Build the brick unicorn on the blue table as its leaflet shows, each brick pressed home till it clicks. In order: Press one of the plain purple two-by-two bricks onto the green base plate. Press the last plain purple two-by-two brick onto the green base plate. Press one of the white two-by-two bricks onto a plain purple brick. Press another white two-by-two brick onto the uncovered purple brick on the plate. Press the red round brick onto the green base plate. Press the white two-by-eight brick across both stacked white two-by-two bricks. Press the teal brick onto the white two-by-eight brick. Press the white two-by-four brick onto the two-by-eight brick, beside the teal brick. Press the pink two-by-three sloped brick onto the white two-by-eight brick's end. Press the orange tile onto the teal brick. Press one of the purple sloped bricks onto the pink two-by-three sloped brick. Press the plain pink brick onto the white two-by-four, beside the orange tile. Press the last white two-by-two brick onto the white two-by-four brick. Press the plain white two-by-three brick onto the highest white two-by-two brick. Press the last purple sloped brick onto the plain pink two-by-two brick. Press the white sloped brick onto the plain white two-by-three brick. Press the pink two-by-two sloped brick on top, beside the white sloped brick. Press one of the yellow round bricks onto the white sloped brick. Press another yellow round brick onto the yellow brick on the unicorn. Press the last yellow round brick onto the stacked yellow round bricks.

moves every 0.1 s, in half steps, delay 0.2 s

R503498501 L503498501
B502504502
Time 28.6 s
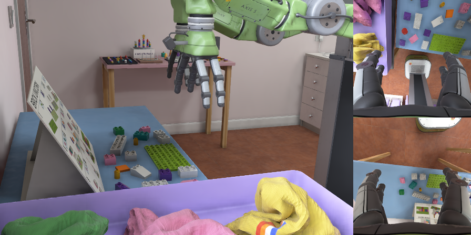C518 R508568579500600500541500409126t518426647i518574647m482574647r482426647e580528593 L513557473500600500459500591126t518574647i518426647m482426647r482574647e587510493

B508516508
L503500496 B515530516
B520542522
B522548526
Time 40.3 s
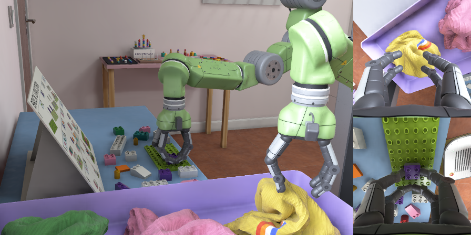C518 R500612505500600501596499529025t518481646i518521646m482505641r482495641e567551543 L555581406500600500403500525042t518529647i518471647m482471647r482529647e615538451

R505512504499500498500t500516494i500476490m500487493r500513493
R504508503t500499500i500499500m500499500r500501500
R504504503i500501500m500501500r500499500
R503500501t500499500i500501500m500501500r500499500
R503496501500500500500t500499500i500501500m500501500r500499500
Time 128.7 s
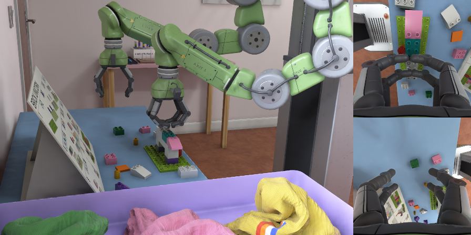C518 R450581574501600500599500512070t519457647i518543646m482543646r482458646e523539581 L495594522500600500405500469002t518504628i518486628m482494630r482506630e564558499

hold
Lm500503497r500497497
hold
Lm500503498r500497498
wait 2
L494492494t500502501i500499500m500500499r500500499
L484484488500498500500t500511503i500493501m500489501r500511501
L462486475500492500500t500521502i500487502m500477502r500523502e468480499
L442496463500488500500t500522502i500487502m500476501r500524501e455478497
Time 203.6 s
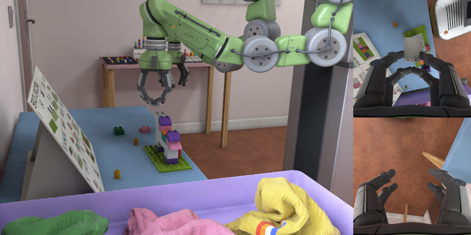C518 R501593675500600500413500451070t518457647i518544647m482543647r482457646e554558626 L487575528500600500600500500024t518519646i518479647m482495641r482505641e560539521

L515520508502480499500
L506518503
L503514501
L502506499500500500500
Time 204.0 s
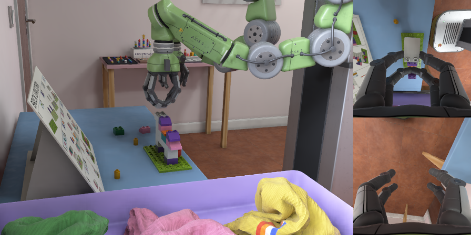C518 R501593674500600500413500451070t518457647i518544647m482543647r482457646e554558626 L492578532500600500595500530024t518519646i518479647m482495641r482505641e563543522

hold
hold
hold
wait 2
L503500496
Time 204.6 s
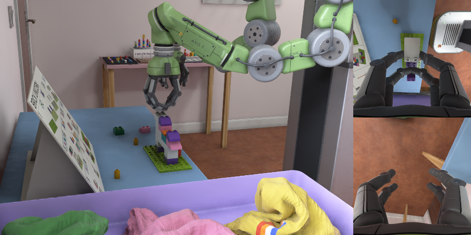C518 R501593674500600500413500451070t518457647i518544647m482543647r482457646e554558626 L492580532500600500595500530024t518519646i518479647m482495641r482505641e563545522

L504504495500498500500
L504506495
L504506498e500500500
L502504499e501496502
L503504501e501498502
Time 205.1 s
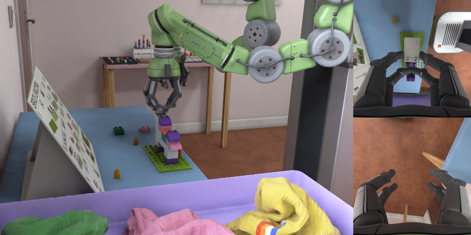C518 R501593674500600500413500451070t518457647i518544647m482543647r482457646e554558626 L492581531500600500595500531024t518519646i518479647m482495641r482505641e564546522

L502506499e501500502
L502506499e500500500
Le500500500
hold
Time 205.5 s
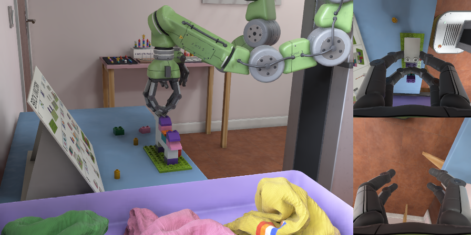C518 R501593674500600500413500451070t518457647i518544647m482543647r482457646e554558626 L492582532500600500595500531024t518519646i518479647m482495641r482505641e564545522

hold
L504510498
L505516497
L505520497
L506520499
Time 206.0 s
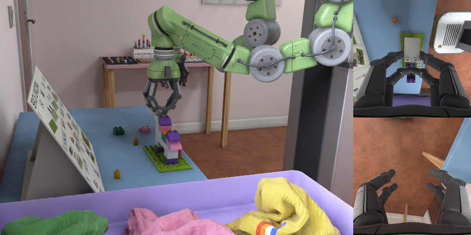C518 R501593674500600500413500451070t518457647i518544647m482543647r482457646e554558626 L492583532500600500595500531024t518519646i518479647m482495641r482505641e564545522

hold
hold
hold
R497488490 L505514497t500483493i500525490m500514493r500487493
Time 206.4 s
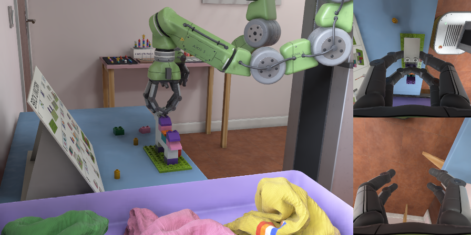C518 R501593674500600500413500451070t518457647i518544647m482543647r482457646e554558626 L492583532499600501595501531024t518519646i518478647m482495641r482505641e565546522

R494476476 L504510498499500498500t500499500i500501500m500501500r500499500
R485474447 L504506498t500501500i500499500m500499500r500501500
R478476421 L504502498t500501500r500501500
R474482403 L504496498498500501500t500502499i500499500m500499499r500501499
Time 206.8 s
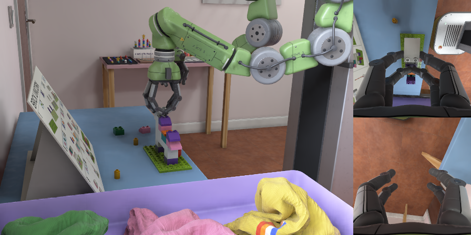C518 R500590671500600500413500451070t518457647i518544647m482543647r482457646e554556625 L492584532499600501595501531027t518520647i518477647m482494642r482506642e565546522

R472488395 L504490498t500502500i500499500m500498500r500502500
R471494393 L502478499t500508500i500493500m500486503r500514503
R470498392498498501500 L502468499500502500500t500513500i500488499m500478504r500523504
R470504392 L500464491500512500500t500511500m500478504r500523504
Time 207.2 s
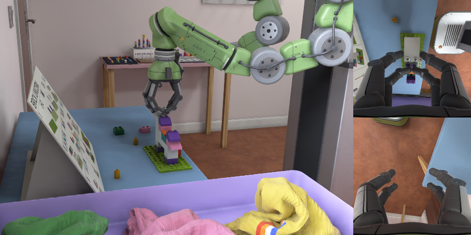C518 R493587650500600501413501451070t518457647i518544647m482543647r482457646e557553618 L492583531499600500595501531032t518523646i518475647m482491642r482508641e565546522

R470506392 L499468480500528500500i500495500m500485502
R470508392 L496476466500548500500m500492501r500508501
R470510392 L493484456500564500500
R470516392 L493490452500572500500m500497500
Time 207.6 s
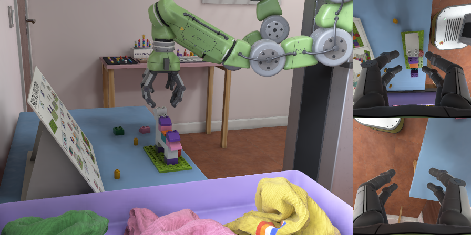C518 R486588628500600501413501450070t518457647i518544647m482543647r482457646e557553614 L491576529499600501599501517055t518535646i518464647m482468646r482532646e564541521

R470520392498498501500 L492494450500576500500
R471524393 L492498450500578500500r500501500
R471528398 L492500450500578500500e501448481
R474536408e478518484 L492502450500576500500e500448482
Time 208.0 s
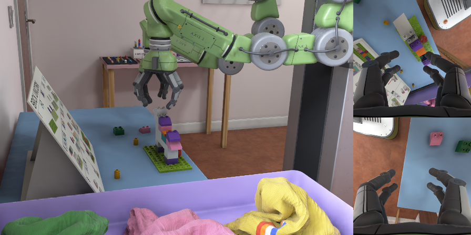C518 R479592605501600501414501449070t518457647i518544647m482543647r482457646e552556609 L489574519500600501593501464055t518535646i518465647m482465646r482535646e563536518

R477542419 L493502452498576501500
R484544445 L494506451498576501500
R490538473 L492506450500576500500
R498528492 L492506450500578500500
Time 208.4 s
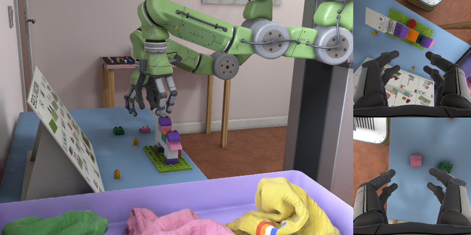C518 R473601586501600501414501449070t518457647i518544647m482543647r482457646e545560604 L487575508500600501559501419055t518535646i518465647m482464646r482535646e562528514

R502516499 L492506450499578503500
R501506502 L493508452499576503500
L494510451498576501500
L492510450498578501500e483502480
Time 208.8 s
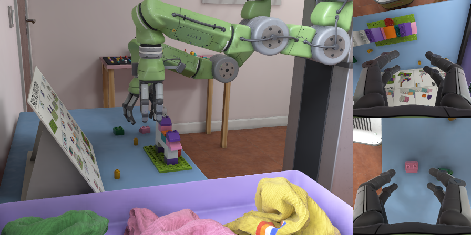C518 R473606584500600500414500449070t518457647i518544647m482543647r482457646e545563603 L484576498501600501512501401055t518535646i518465647m482464646r482535646e560525510

L492514450498578501500e482512478
L492514450500576500500e483508477
R502498499 L493514452500576500500e483502477
Re497498499 L493514452499576503500e483506477
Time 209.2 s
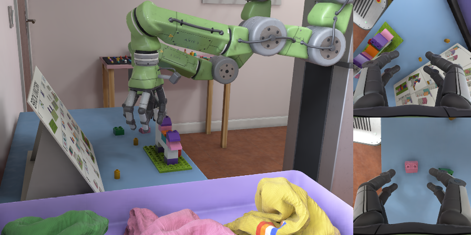C518 R472606584500600500414500449070t518457647i518544647m482543647r482457646e545564603 L482580486501600500450501413055t518535646i518465647m482464646r482535646e557525505

L492518450499578503500e483506477
Re497498499 L493518452499578503500e482508475
Re497498499 L493522452500576500500e482506475
Re497496499 L492524450498576501500e481502474
